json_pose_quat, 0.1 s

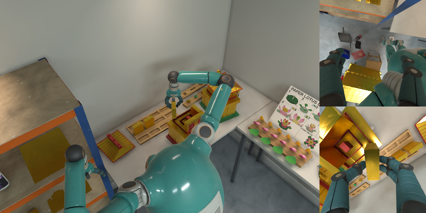R 401 -369 1040, 1 2 -100, 68 73 2, 25, tips 0 -22 145, 12 20 147, -12 20 146. L 199 349 1200, 0 0 -100, 0 -100 0, 126, tips 0 75 145, 12 -74 147, -12 -74 147. Base. Camera -486 482 2268, 54 -45 -71, -68 -73 -5
{"right": {"position": [0.401, -0.369, 1.040], "rotation": [0.001, 0.368, 0.930, 0.010], "gripper": 0.025, "thumb": [0.000, -0.022, 0.145], "index": [0.012, 0.020, 0.147], "middle": [-0.012, 0.020, 0.146]}, "left": {"position": [0.199, 0.349, 1.200], "rotation": [0.000, 1.000, 0.001, -0.001], "gripper": 0.126, "thumb": [0.000, 0.075, 0.145], "index": [0.012, -0.074, 0.147], "middle": [-0.012, -0.074, 0.147]}, "base": [0.000, 0.000, 0.000]}

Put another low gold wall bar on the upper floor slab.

{"right": {"position": [0.383, -0.368, 1.047], "rotation": [-0.001, 0.289, 0.957, 0.012], "gripper": 0.010, "thumb": [0.000, -0.013, 0.142], "index": [0.012, 0.013, 0.145], "middle": [-0.012, 0.015, 0.144]}}
